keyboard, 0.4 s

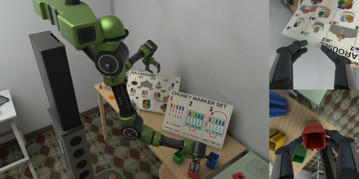R 311 1096 810, 0 100 0, -37 0 -93, 47, tips 0 -32 145, 12 33 147, -12 32 147. L 131 859 1515, 45 89 13, -87 39 29, 35, tips 0 27 145, 12 -26 146, -12 -26 146. Base. Camera 1169, -2 56 83, 100 3 0

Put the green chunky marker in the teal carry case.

R> a2 r6 w5 e9 x15
